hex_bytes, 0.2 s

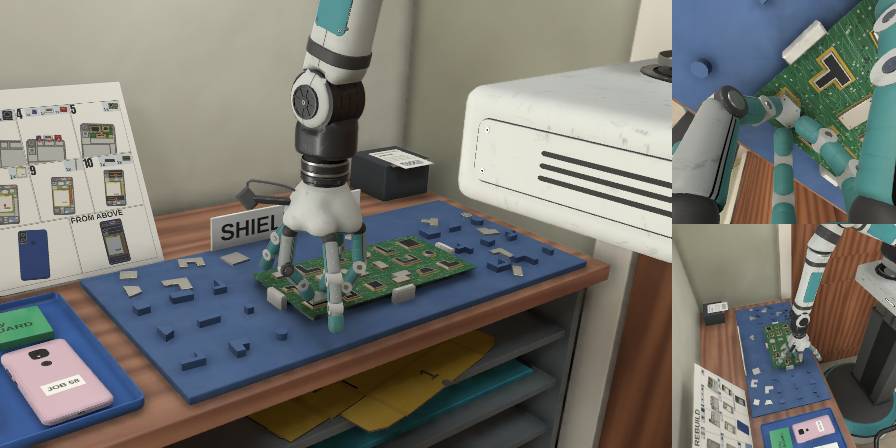R -1 425 872, 0 100 0, 86 0 50, 19, tips 0 -16 145, 97 -31 141, 11 15 145, -11 14 146, -96 -31 141. Base. Camera 474, 2 36 93, 100 -5 0

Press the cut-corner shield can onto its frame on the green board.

8097F282B7F87FF818E6F800800800800800800800800800800800800800800800800800800
